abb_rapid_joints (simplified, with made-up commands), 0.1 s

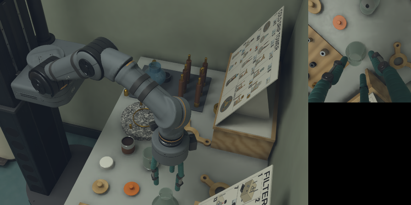R joints 51 -33 45 68 -22 79 -41, 590 -264 917, 0 1 -100, 0 100 1, 60. Torso joints 714. Camera 726 -842 1852, -21 67 -72, 95 30 0
MoveAbsJ [51.4,-33.1,44.7,68.3,-22.2,79.3,-40.9], v10, fine, tool0;
g_MoveTo 59.8;
Set_torso [713.9];

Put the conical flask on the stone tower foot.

MoveAbsJ [52.0,-32.6,46.4,68.3,-21.7,77.0,-41.0], v150, fine, tool0;
